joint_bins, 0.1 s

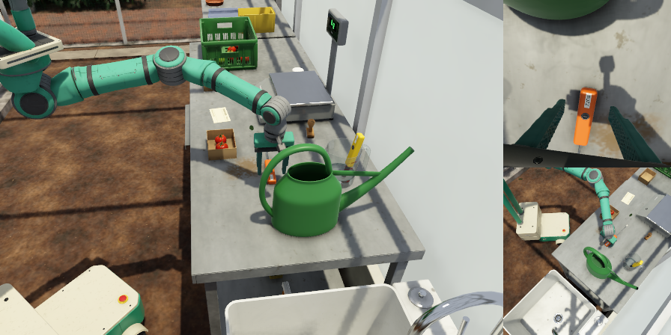R joints 32 98 110 57 80 84 51, 505 -607 948, 13 11 -99, -67 74 0, 76. Camera -404 -1224 1826, 62 48 -62, 61 -79 0

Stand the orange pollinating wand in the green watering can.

128 127 129 129 130 126 127 140
